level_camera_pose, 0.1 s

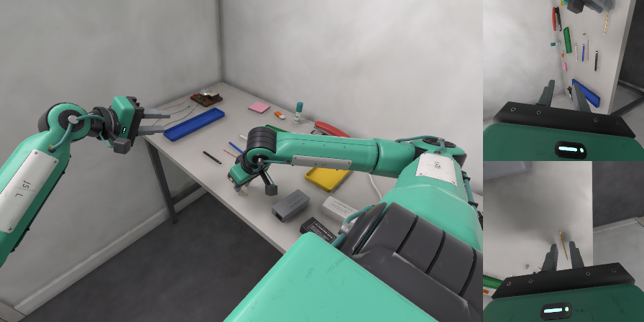R 1 546 511, -22 94 27, -77 0 -64, 24. L -203 334 531, 63 39 67, -47 88 -7, 36. Camera 573, 0 66 75, 100 0 0
R500637378478594527423500436024 L449583383563539567453588493036

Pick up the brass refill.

R500638378477593528423500436024
